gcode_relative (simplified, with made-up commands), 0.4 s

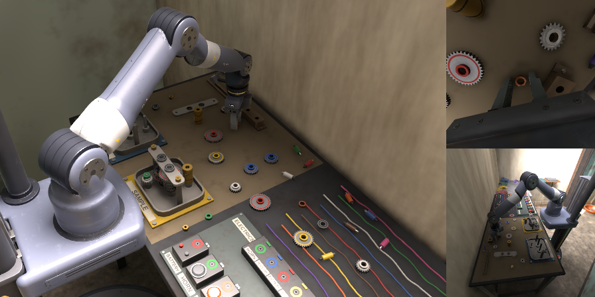R 617 212 14, 1 0 -100, 77 64 1, 33. Base. Camera -48 -752 939, 40 63 -67, 85 -53 1

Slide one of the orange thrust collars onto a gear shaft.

G91 G1 X-0.2 Y-0.5 Z-0.7 A0.0 B0.0 C0.0 S0.0
